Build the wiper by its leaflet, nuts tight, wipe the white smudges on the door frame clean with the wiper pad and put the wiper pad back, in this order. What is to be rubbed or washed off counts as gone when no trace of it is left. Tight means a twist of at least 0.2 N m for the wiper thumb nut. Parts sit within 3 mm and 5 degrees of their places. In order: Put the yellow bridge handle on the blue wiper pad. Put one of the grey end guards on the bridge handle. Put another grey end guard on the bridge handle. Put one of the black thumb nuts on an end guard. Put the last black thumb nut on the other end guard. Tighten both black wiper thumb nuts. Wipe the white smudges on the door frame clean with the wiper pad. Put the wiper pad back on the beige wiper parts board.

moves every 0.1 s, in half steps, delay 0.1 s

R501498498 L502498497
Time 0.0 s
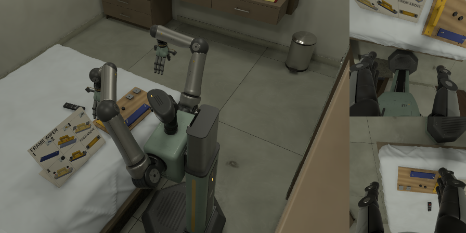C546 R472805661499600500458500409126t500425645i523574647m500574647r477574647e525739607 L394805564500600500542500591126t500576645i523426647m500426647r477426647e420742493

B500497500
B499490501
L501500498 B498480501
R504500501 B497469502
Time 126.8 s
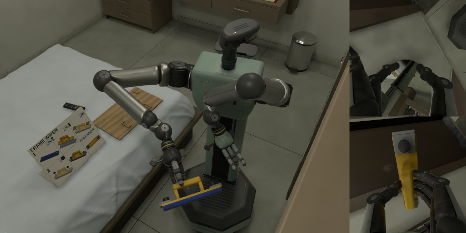C546 R490774431526534410502593536020t500480644i523518646m500518646r477519646e413727543 L554797472542579456492552585036t500528645i523399631m500474646r477398629e557684469

B448490425
B447489422
R504496501 B445489419
B445490420
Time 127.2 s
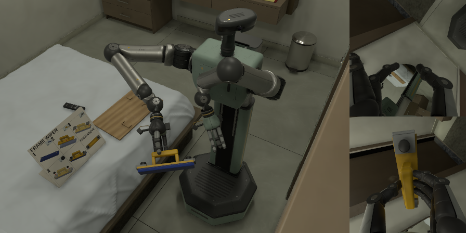C546 R469774473504534406511593534020t500480644i523518646m500518646r477519646e420728599 L540797498531579447512552585036t500528645i523399631m500474646r477398629e543684494

B445490421
B448490423
B451490428
B454491433
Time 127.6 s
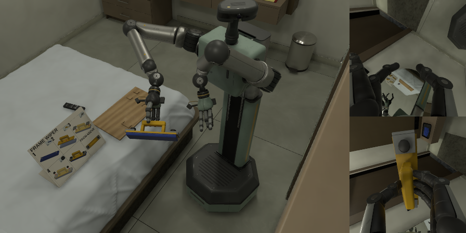C546 R459774519482534408518594530020t500480644i523518646m500518646r477519646e440728652 L534797526518579442532552580036t500528645i523399631m500474646r477398629e536684521

B458491439
B464492446
B469493454
B476495464
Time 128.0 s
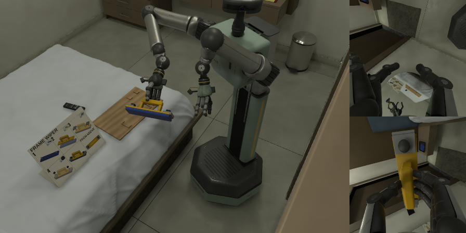C546 R458774552467533412523594527020t500480644i523518646m500518646r477519646e462728687 L533797547508579439544552573036t500528645i523399631m500474646r477398629e534684542

B482496474
B489497483
hold
hold
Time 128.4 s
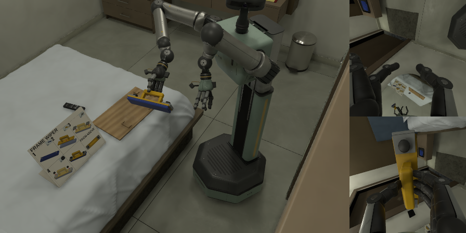C546 R459774563462534414524594526020t500480644i523518646m500518646r477519646e470728698 L533797554504579439548552571036t500528645i523399631m500474646r477398629e534685549

hold
hold
hold
hold
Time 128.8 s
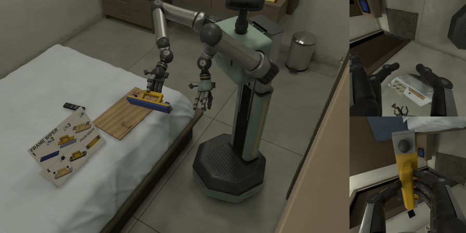C546 R458774562462534414525593526020t500480644i523518646m500518646r477519646e470728698 L533797553504579439548552571036t500528645i523399631m500474646r477398629e534684549

hold
hold
hold
hold
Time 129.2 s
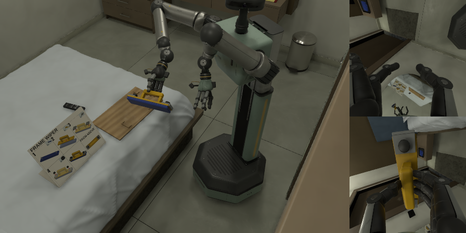C546 R458774562462534414525593526020t500480644i523518646m500518646r477519646e470728698 L533797553504579439548552571036t500528645i523399631m500474646r477398629e534684549

R500528532509518491500
R496558565518536481500
R494568579522544476500
R492570577522544476500e490458461
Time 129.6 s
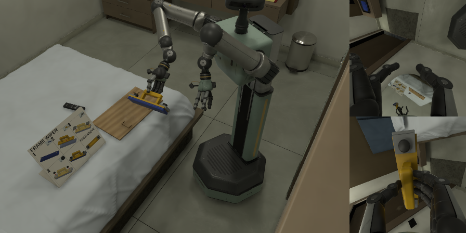C546 R457785574451547427541587528020t500480644i523518646m500518646r477519646e470726697 L533797554504579439548552571036t500528645i523399631m500474646r477398629e534684549

R489570575523544477500e483452437
R486570576523546477500e482454421
R486570576522546479500e482462414
R486570576523546477500e485472414
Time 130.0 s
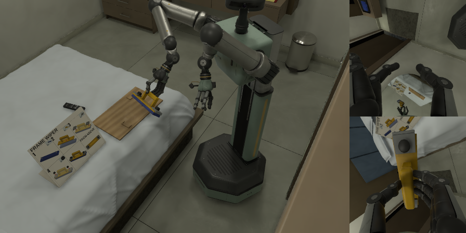C546 R454802591441567454564573524020t500480644i523518646m500518646r477519646e467717683 L533797553504579439548552571036t500528645i523399631m500474646r477398629e534685549

R487570574523546477500e486486419
R487574574523546477500e487504435
R487576574514542476500e490530486
R488578572504538473500e495562543
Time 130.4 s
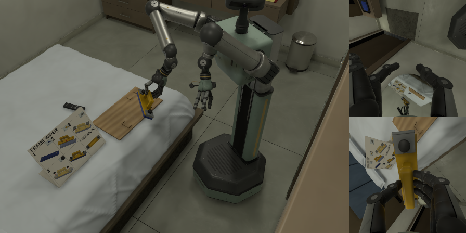C546 R451818607445582483582557509020t500480644i523518646m500518646r477519646e464718674 L533797553504579439548552571036t500528645i523399631m500474646r477398629e534685549

R488578572497538473500e500570566
R489578571496536475500e505574567
R490578566496536475500e510570566
R490582566497536473500
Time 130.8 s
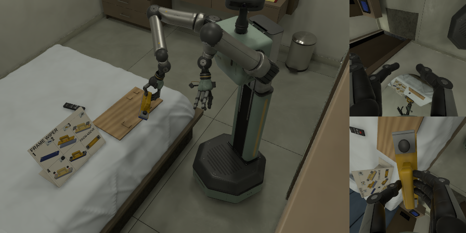C546 R448839625462592496591537480020t500480644i523518646m500518646r477519646e465733688 L533797554504579439548552571036t500528645i523399631m500474646r477398629e534684549

R489580565497536473500
R489580565496536475500
R490580566496536475500e520548538
R489582568495536472500e518550530
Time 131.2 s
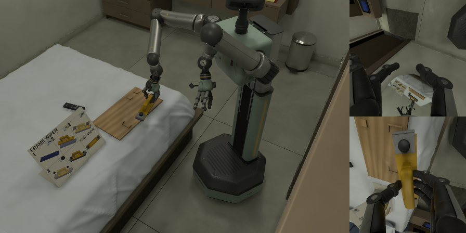C546 R446856637478598501588520458020t500480644i523518646m500518646r477519646e469743697 L533797553504579439548552571036t500528645i523399631m500474646r477398629e534684549

R489582568495538472500e511540515
R486576561496534478500
R479560541496520488500
R473544520
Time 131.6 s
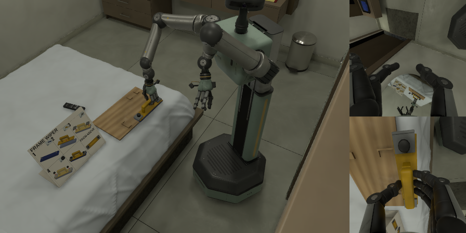C546 R443873650496600501578504438020t500480644i523518646m500518646r477519646e471751699 L533797553504579439548552571036t500528645i523399631m500474646r477398629e534684549

R478526507500500500500
R487514505
R493504503
hold
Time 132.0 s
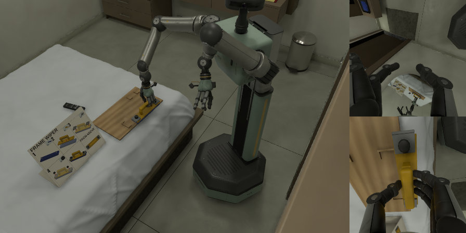C546 R439878652496600501578503438020t500480644i523518646m500518646r477519646e470753697 L533797553504579439548552571036t500528645i523399631m500474646r477398629e534684549

hold
hold
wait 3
R500494500
hold
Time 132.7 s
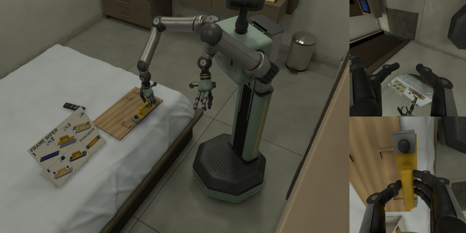C546 R439878652496600501578504438020t500480644i523518646m500518646r477519646e470753697 L533797553504579439548552571036t500528645i523399631m500474646r477398629e534684549

hold
hold
R482500502503500507500
R458502505504500512500
R449502506504498512500
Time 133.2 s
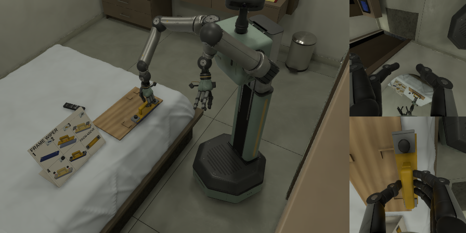C546 R436878652493600502578507438020t500480644i523518646m500518646r477519646e469754695 L533797553504579439548552571036t500528645i523399631m500474646r477398629e534684549

R449502506502498511500
R453504504502500511500
R459506506504500512500
R476510503
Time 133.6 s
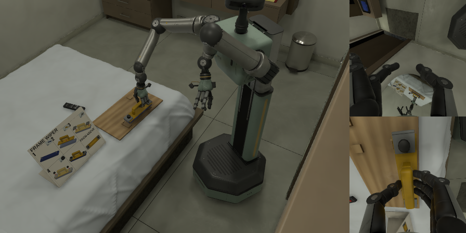C546 R423880654484599505578515439020t500480644i523518646m500518646r477519646e468756692 L533797553504579439548552571036t500528645i523399631m500474646r477398629e534684549

R493516500
R500520500
R504520501
R507512505t500524489i500487496m500486496r500486495
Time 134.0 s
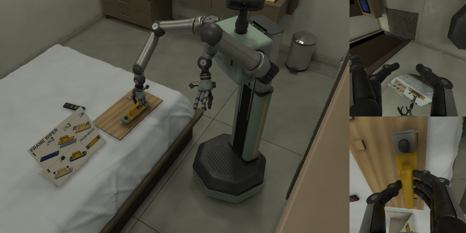C546 R422885654483598505578516439020t500480644i523518646m500518646r477519646e468759689 L533797553504579439548552571036t500528645i523399631m500474646r477398629e534684549

R509502509
R505498506503500500500e495498489
R502500497505500496500
R507500490
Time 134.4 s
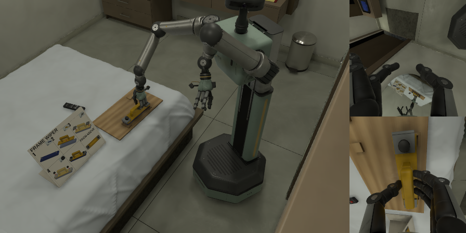C546 R423887655485599507578516439020t500481644i523518646m500518647r477519646e467759687 L533797554504579439548552571036t500528645i523399631m500474646r477398629e534684549

R511498491499500494500
R499500502490500486500
R485502511483500479500
R489504509487500484500
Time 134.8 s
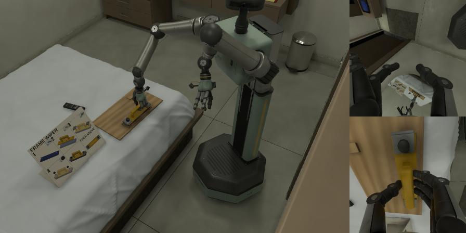C546 R423887655492600502579508439020t500481644i523518646m500518647r477519646e467761686 L533797553504579439548552571036t500528645i523399631m500474646r477398629e534684549

R496504502
hold
hold
hold
